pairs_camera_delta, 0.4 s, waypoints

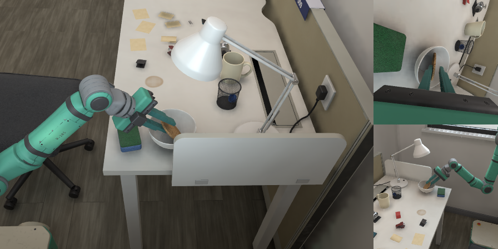R -58 2 1093, 61 29 74, 69 -65 -32, 23. Camera 895, 6 -67 -74

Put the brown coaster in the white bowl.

position x=-11 y=-6 z=-14
